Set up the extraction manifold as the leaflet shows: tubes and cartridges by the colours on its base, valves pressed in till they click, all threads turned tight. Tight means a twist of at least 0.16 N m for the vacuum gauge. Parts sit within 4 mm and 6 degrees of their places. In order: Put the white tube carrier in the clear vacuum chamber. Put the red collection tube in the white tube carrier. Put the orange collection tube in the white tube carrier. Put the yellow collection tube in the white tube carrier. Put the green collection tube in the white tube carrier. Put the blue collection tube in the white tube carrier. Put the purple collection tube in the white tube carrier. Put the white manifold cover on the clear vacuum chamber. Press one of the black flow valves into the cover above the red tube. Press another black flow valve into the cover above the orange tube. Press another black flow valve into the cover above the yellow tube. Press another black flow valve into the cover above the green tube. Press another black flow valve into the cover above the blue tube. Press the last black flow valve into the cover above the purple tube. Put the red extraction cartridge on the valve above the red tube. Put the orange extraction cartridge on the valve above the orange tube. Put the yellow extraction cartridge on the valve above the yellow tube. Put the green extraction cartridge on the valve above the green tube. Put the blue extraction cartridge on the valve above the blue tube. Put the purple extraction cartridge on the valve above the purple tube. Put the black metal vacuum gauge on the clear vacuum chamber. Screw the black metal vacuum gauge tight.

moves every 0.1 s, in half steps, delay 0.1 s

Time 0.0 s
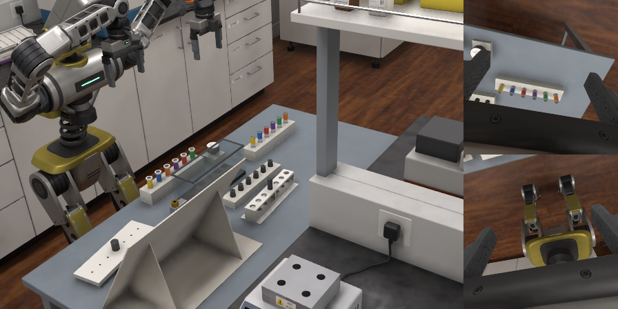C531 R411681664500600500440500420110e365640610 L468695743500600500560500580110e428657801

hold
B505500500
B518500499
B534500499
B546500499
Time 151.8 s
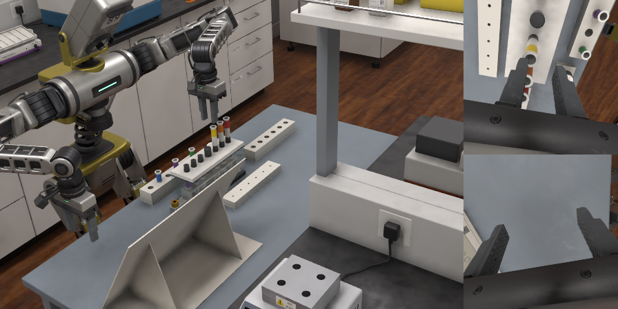C531 R389743560500600500420500561080e318683573 L468714658500600500420500560029e482662730

L442544562e502508544
L445568557e504516536
L453588549e509530523
L466598537e512538509
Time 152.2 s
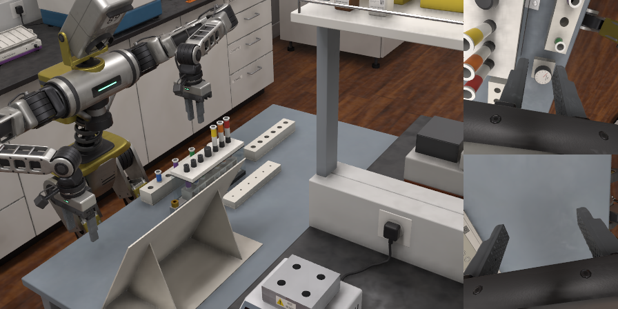C531 R389743560500600500420500561080e318683573 L457723669500600500420501561029e483664736

L478594524
L487578513
L494554507
L500532502
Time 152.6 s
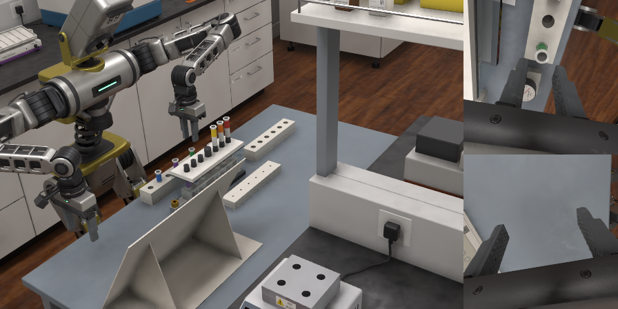C531 R389743560500600500420500561080e318683573 L452742675500600500420500560029e485672737

L500514500
hold
hold
L500518500
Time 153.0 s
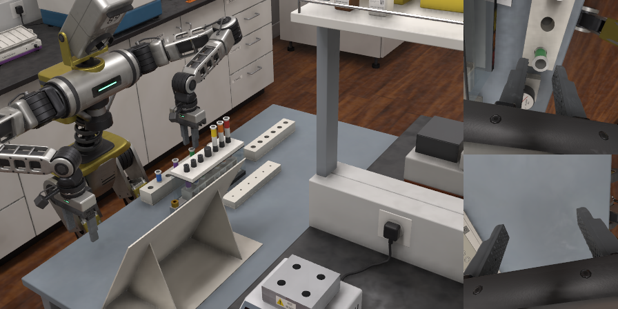C531 R389743560500600500420500561080e318683573 L452747675500600500420500560029e486674736

L500536500
L500540500
L500532498
L500518498
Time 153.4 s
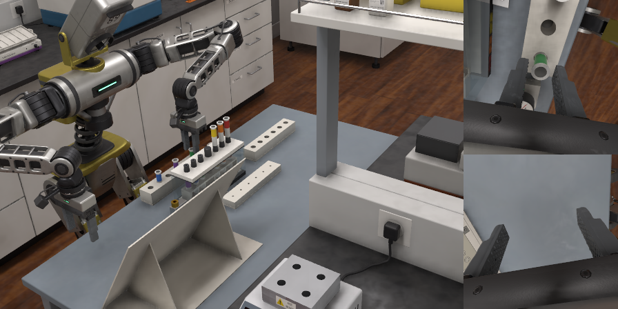C531 R389743560500600500420500561080e318683573 L452752675500600500420500560029e487677735

L500506500
hold
L500500500500500500483
hold
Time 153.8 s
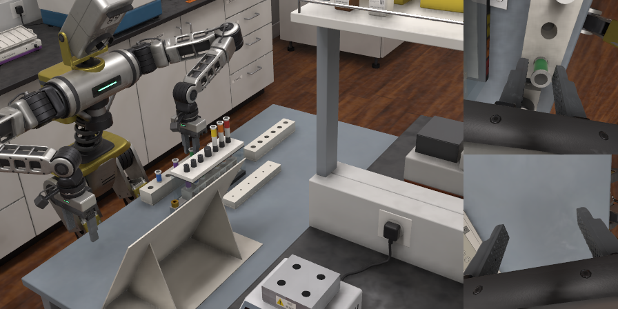C531 R389743560500600500420500561080e318683573 L452755675500600500420500560029e487679734

L500500500
hold
L500498500
L500484500
L500466500500500500490e495478505
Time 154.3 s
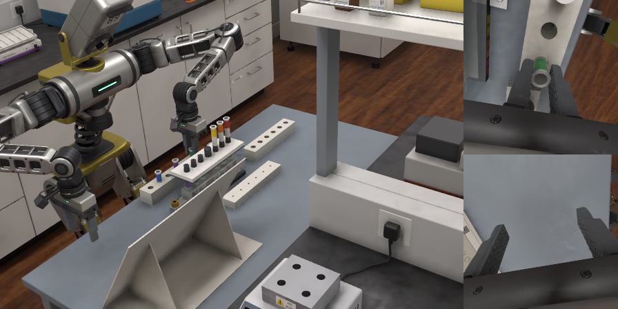C531 R389743560500600500420500561080e318683573 L452755675500600500420500561020e487679734

L500448500e493468511
L499432498e491462512
L494424482
L489422460
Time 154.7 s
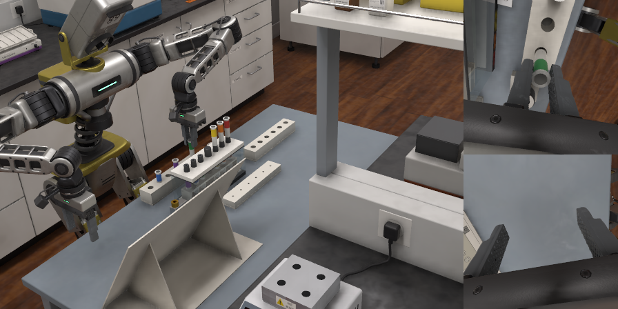C531 R389743560500600500420500561080e318683573 L452744674500600500420500561019e486673736

L485428433
L488436413
L502440406
L520444408
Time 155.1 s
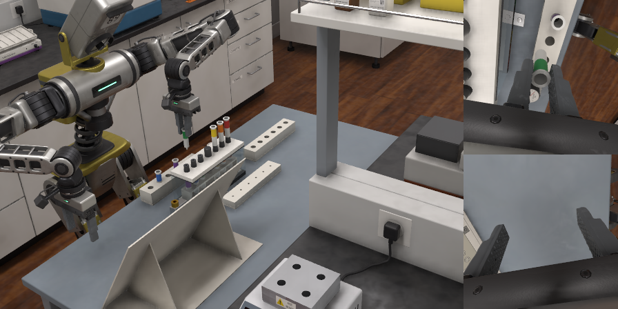C531 R389743560500600500420500561080e318683573 L449729662500600500420500561019e483665724

L539454415e482484444
L551466424e485492451
L551482442e490500465
L540494462
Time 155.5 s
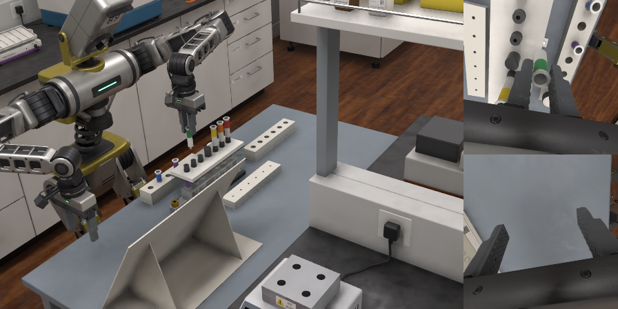C531 R389743560500600500420500561080e318683573 L456718643499600501420499561019e479661711

L523504481
L508510494
L502510500
hold
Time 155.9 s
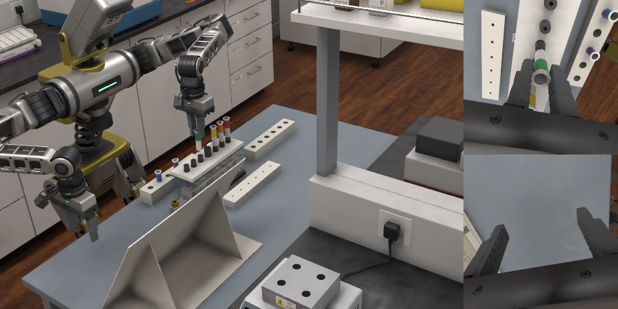C531 R389743560500600500420500561080e318683573 L462718638500600500421500561019e479662708

hold
hold
L500502500
L500504498
L500508498
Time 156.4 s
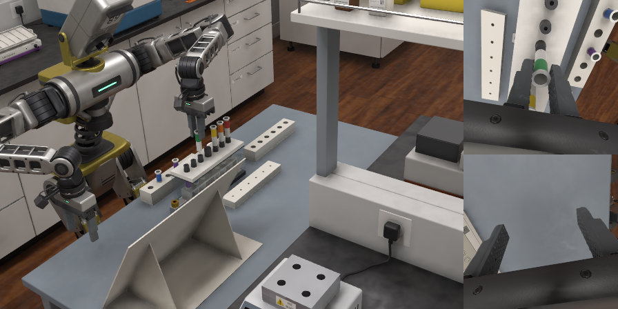C531 R389743560500600500420500561080e318683573 L462719638500600500420500561019e479663708

L500512500
L500516500
L500516500
L500516500
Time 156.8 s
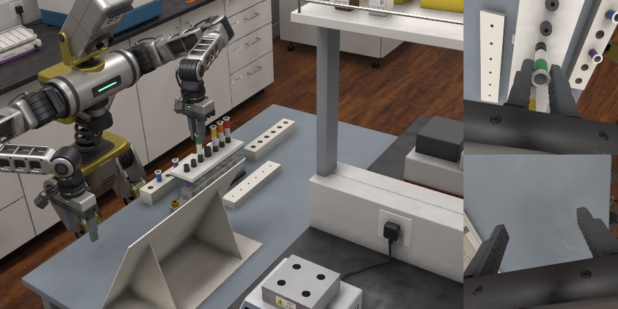C531 R389743560500600500420500561080e318683573 L462721638500600500420500561019e479664708

L500514500
hold
hold
hold
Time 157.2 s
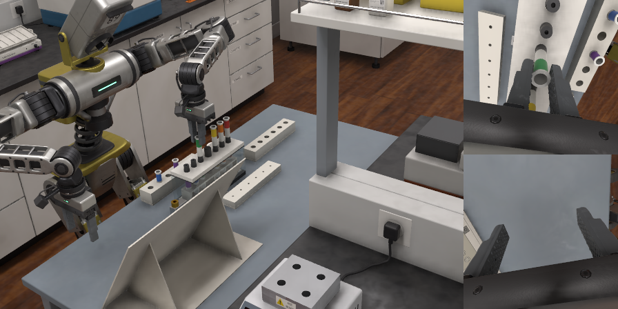C531 R389743560500600500420500561080e318683573 L462723638500600500420500561019e480665708

L500500500
hold
hold
hold
L500500500500500500510
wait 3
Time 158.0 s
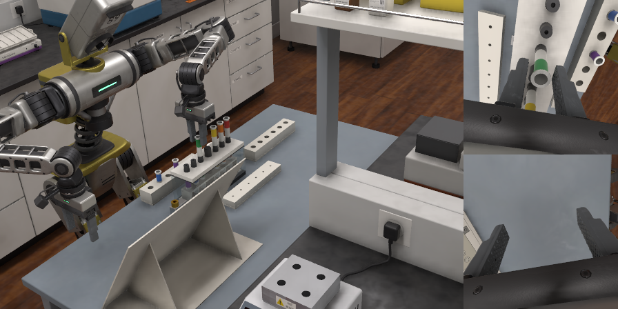C531 R389743560500600500420500561080e318683573 L462723638500600500420500561029e480665708

L500496500
L500484500
L499468498
L493458496
L483460492
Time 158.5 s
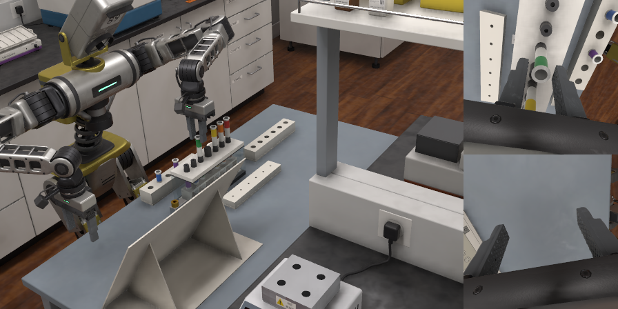C531 R389743560500600500420500561080e318683573 L462720638500600500420500561029e479663708

L471476485
L454496479
L437520479
L425542486
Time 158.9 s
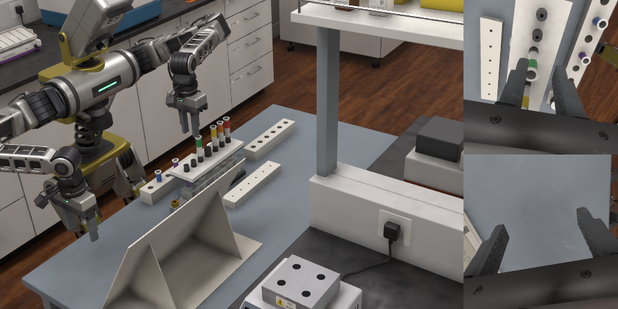C531 R389743560500600500420500561080e318683573 L456715635500600500420500560029e476661704

L419562501
L420574518
L424578533e496512483
L434578542
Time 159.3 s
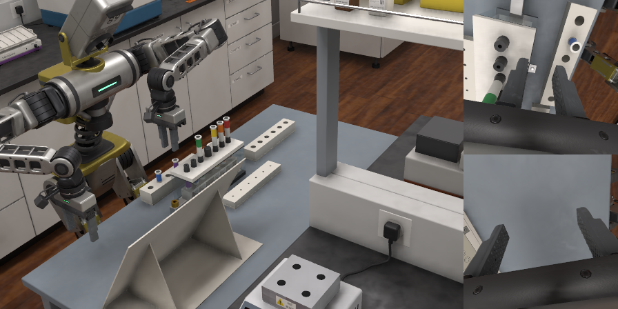C531 R389743560500600500420500561080e318683573 L439727635500600500420500561029e474663697

L452574538
L471564528
L489548514
L497530505
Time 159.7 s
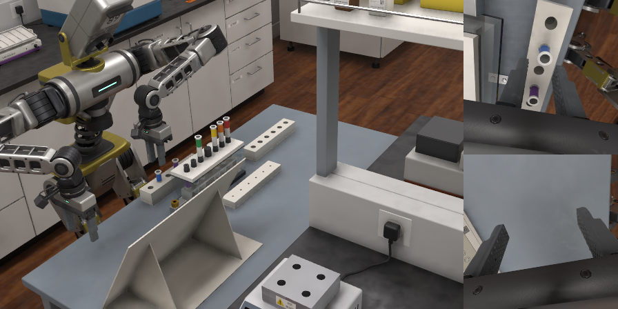C531 R389743560500600500420500561080e318683573 L428742642500600500420500561029e474667694

L500514500
hold
hold
L500516500
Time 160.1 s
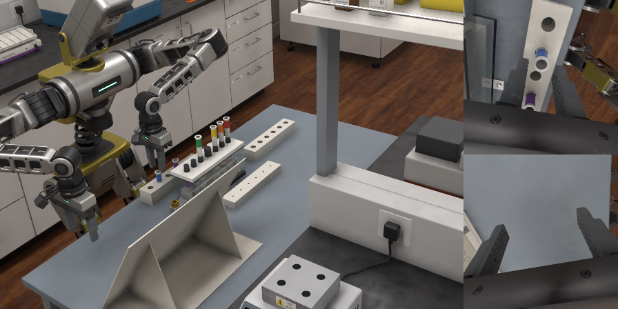C531 R389743560500600500420500561080e318683573 L428747643500600500420500560029e474669693

L500534502
L498540501
L500532500
L500518500
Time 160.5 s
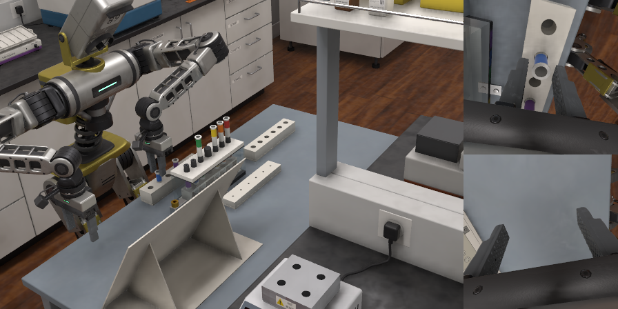C531 R389743560500600500420500561080e318683573 L428752643500600500420500561029e475672691

hold
hold
L500500500500500500483
hold
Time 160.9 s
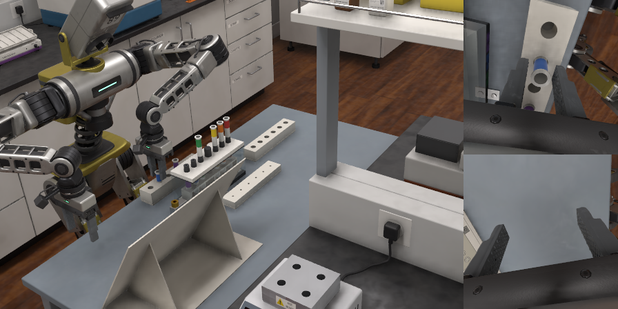C531 R389743560500600500420500561080e318683573 L428755643500600500420500561029e475673691

hold
hold
L500498500
L500484500
L500468500500500500490
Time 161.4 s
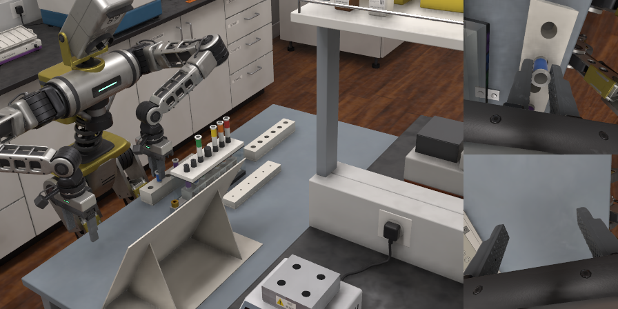C531 R389743560500600500420500561080e318683573 L428754643500600500420500561020e475673691

L500448500
L502432499
L509422496e497458522
L520420493e498460524
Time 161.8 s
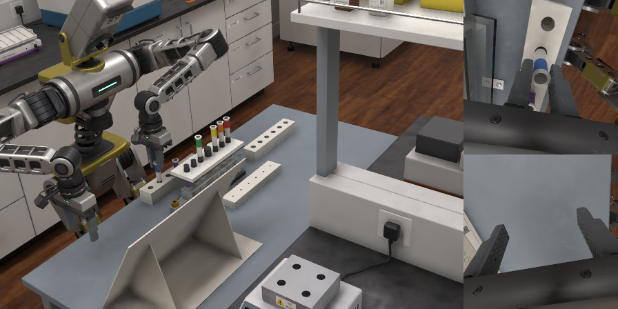C531 R389743560500600500420500561080e318683573 L428744643500600500420500561019e475668694

L541422483
L559426477
L570434474
L572444472
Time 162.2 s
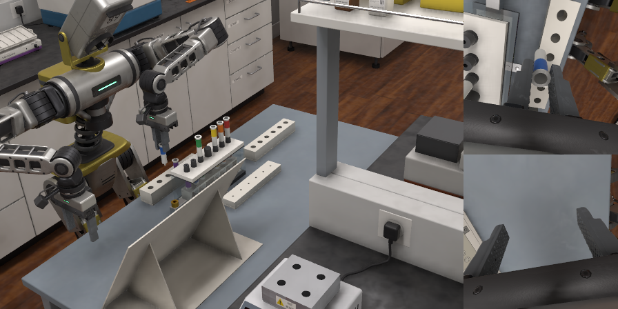C531 R389743560500600500420500561080e318683573 L436727640500600500420500561019e475661699

L572460472
L571472472
L559486477
L541496483
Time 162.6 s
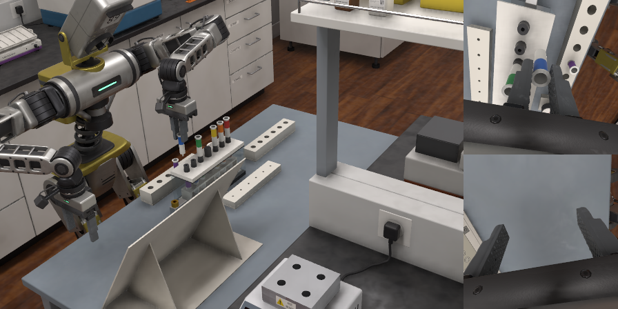C531 R389743560500600500420500561080e318683573 L451718634499600500420499561019e476661702

L522506493
L507512498
hold
hold
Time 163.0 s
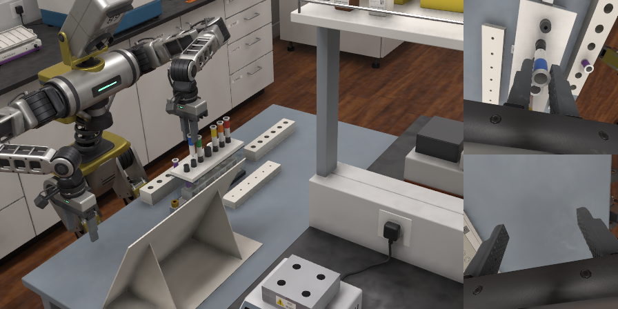C531 R389743560500600500420500561080e318683573 L457719632500600500420500561019e476663701

hold
L500502500
L500504502
L500510502
L500512500
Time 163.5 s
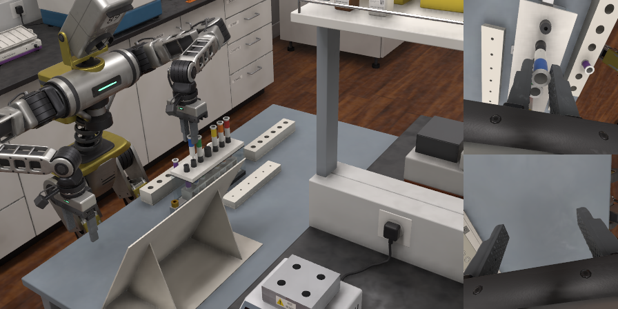C531 R389743560500600500420500561080e318683573 L457719632500600500420500561019e477663701

L500516500
L500518500
L500518500
L500514500
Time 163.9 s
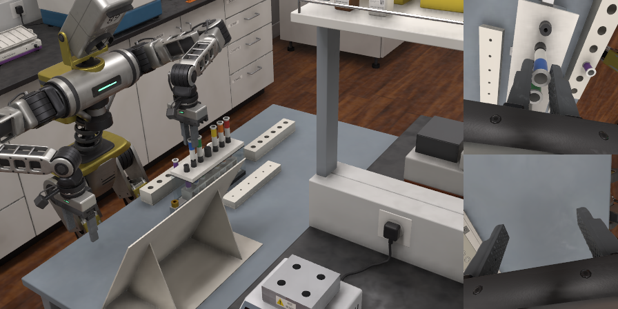C531 R389743560500600500420500561080e318683573 L457722632500600500420500561019e477664701

hold
L500506500
hold
hold
L500500500
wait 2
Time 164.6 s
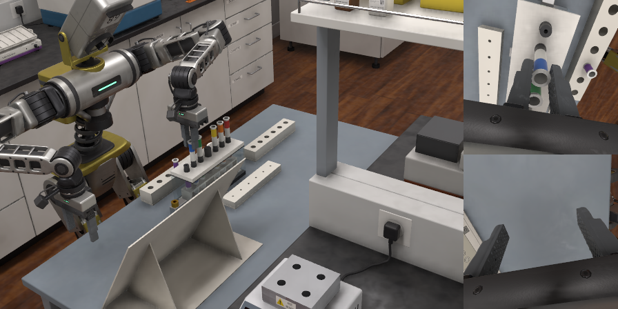C531 R389743560500600500420500561080e318683573 L457723632500600500420500561019e477665701

hold
L500500500500500500510
hold
hold
hold
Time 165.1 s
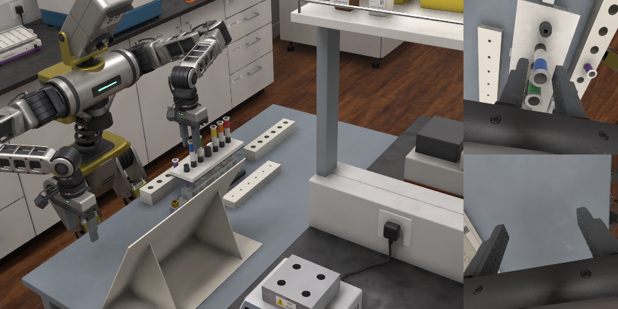C531 R389743560500600500420500561080e318683573 L457723632500600500420500561029e477665701

L500496500
L500488500
L500474500
L500462500
L497460505
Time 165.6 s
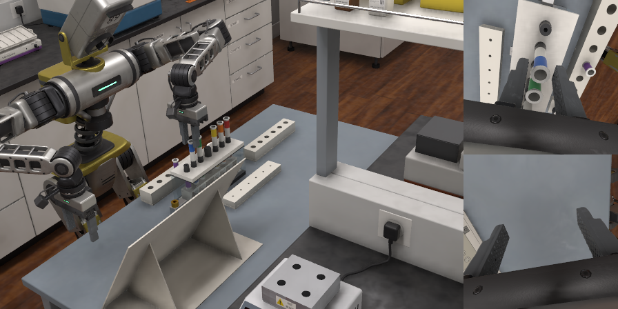C531 R389743560500600500420500561080e318683573 L457721632500600500420500560029e477664701

L487468521
L474482539
L461498561
L454520573
